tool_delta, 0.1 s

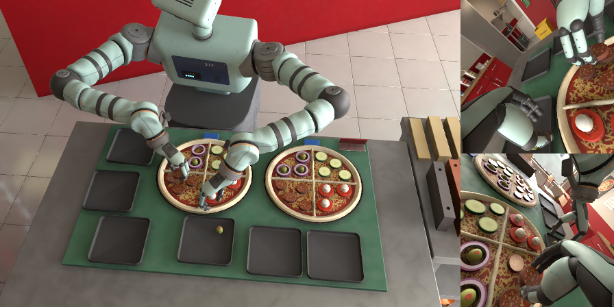R -161 1067 860, 0 100 1, 76 1 -65, 30, tips 12 17 104, 18 60 106, 4 60 105. L -57 1064 750, 0 100 0, 84 0 54, 26, tips 12 -20 104, 18 -58 105, 3 -58 105. Base. Camera 1140, 0 75 66, 100 1 0

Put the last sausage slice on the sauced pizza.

R487544510499499518486t500504499i500498499m500499500 L463491505501499491501t500500500i500500500m500500500 B500500500
